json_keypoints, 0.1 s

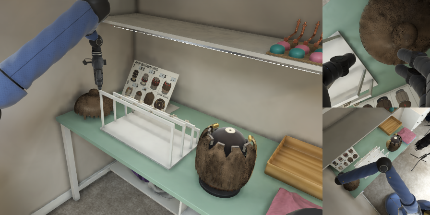R 700 -689 225, -4 0 -100, 100 -5 -4, 72, tips 0 -48 176, 15 46 178, -15 46 178. Base. Camera -777 -580 850, 83 -29 -47, -31 -95 5
{"arm": {"points": [704.9, -689.0, 344.5, 653.8, -686.5, 226.6, 745.2, -691.3, 222.5], "thumb": [0.0, -47.8, 176.3], "index": [15.2, 46.4, 178.0], "middle": [-15.2, 46.3, 177.8]}, "base": [0.0, 0.0, 0.000]}

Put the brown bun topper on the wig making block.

{"arm": {"points": [736.4, -669.4, 331.4, 689.0, -667.6, 212.0, 780.9, -672.4, 210.9], "thumb": [0.0, -48.1, 176.1], "index": [15.2, 46.9, 178.0], "middle": [-15.2, 46.1, 177.8]}}
